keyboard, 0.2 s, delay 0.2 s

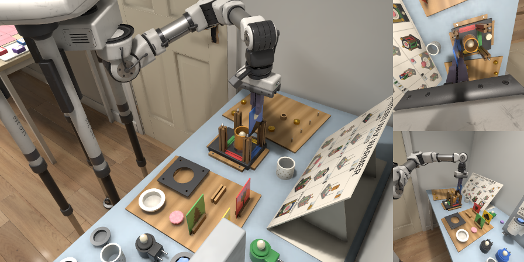R 129 549 695, 1 100 0, -78 0 62, 2. Base. Camera 754, -6 66 75, 100 8 0

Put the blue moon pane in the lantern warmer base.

> f7 x1
